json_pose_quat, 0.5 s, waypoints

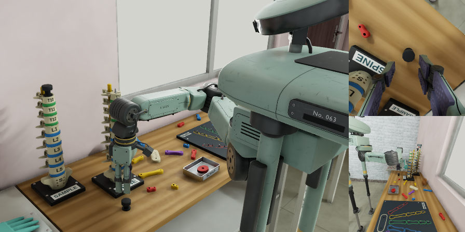R 555 177 98, 2 0 -100, -62 78 -1, 43. Base. Camera -213 674 720, 68 -62 -39, -66 -75 3
{"arm": {"position": [0.555, 0.177, 0.098], "rotation": [0.012, -0.330, 0.944, -0.002], "gripper": 0.043}, "base": [0.000, 0.000, 0.000]}

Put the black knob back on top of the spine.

{"arm": {"position": [0.552, 0.179, 0.038], "rotation": [0.003, -0.337, 0.941, -0.001]}}
